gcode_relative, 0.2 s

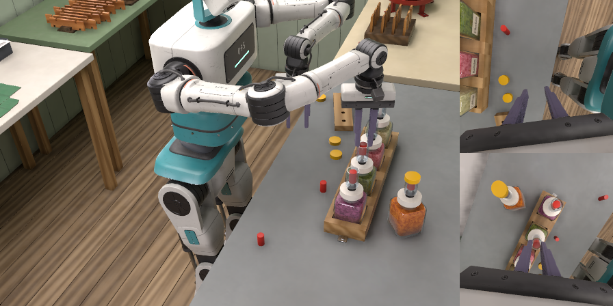R 515 -56 196, 0 0 -100, -95 -31 0, 22. L 280 90 109, 0 0 -100, -95 -33 0, 44. Base. Camera 744 -1269 1096, -37 71 -61, 91 41 -8

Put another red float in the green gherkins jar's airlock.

T1 G91 G1 X0.4 Y-0.2 Z-0.1 A0.0 B0.0 C0.0 S31.7
